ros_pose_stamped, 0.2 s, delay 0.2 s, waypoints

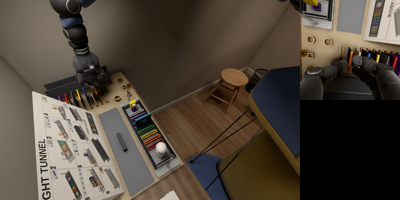R 766 -450 154, 4 3 -100, 89 45 5, 9, tips 0 -16 176, 15 15 178, -15 15 178. Base. Camera 549 94 663, -9 -62 -78, -99 13 1
pose: {position: {x: 0.7658, y: -0.4500, z: 0.1540}, orientation: {x: 0.525, y: 0.851, z: 0.025, w: 0.010}}
gripper: {position: 0.0090}
thumb: {thumb_x: 0.0000, thumb_y: -0.0164, thumb_z: 0.1763}
index: {index_x: 0.0152, index_y: 0.0149, index_z: 0.1782}
middle: {middle_x: -0.0152, middle_y: 0.0152, middle_z: 0.1782}
base: {forward: 0.0000, left: 0.0000, turn_left: 0.000}

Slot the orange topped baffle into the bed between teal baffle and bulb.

pose: {position: {x: 0.7787, y: -0.4598, z: 0.1366}, orientation: {x: 0.557, y: 0.830, z: 0.027, w: 0.017}}
gripper: {position: 0.0087}
thumb: {thumb_x: 0.0000, thumb_y: -0.0167, thumb_z: 0.1764}
index: {index_x: 0.0152, index_y: 0.0152, index_z: 0.1779}
middle: {middle_x: -0.0152, middle_y: 0.0152, middle_z: 0.1778}
base: {forward: 0.0000, left: 0.0000, turn_left: 0.001}
